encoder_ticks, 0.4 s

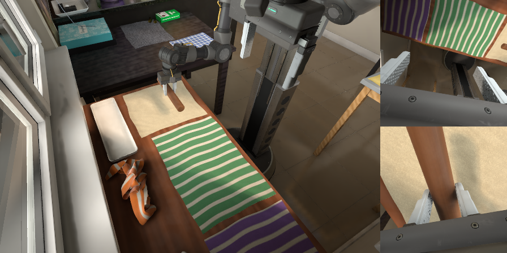R joints 4 -6 3 105 -24 -106 -66, 441 -208 877, 8 0 -100, 99 -7 8, 40. L joints 150 37 -137 103 -77 43 141, 474 364 1368, 0 0 -100, 0 -100 0, 110. Torso joints 901. Camera 783 602 1606, -32 -57 -76, -86 51 -1
2095,1976,2078,3243,1776,845,1301,40,3760,2466,487,3215,1167,2535,3648,110,901

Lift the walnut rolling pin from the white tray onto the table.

2072,1993,2065,3218,1774,894,1322,30,3761,2467,487,3216,1167,2534,3649,110,901
